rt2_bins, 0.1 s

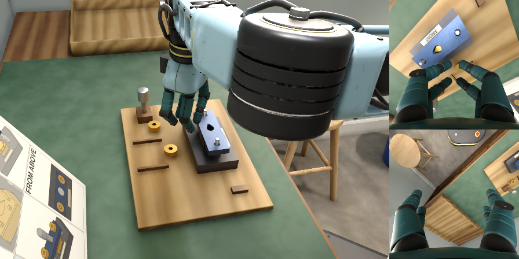R 499 -146 1115, 0 0 -100, 0 100 0, 112, tips 19 -66 131, 19 66 131, -19 66 131, -19 -66 131. L 448 239 898, 0 -1 -100, -6 100 -1, 11, tips 19 16 129, 19 -12 128, -19 -12 128, -19 12 128. Camera 179 743 1334, 34 -70 -63, -88 -47 4

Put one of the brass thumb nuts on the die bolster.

0 128 128 128 128 128 128 0 128 128 128 128 128 128 128 128 128 128 128 128 131 131 122 128 127 154 240 128 125 126 128 136 125 128 136 125 128 121 125
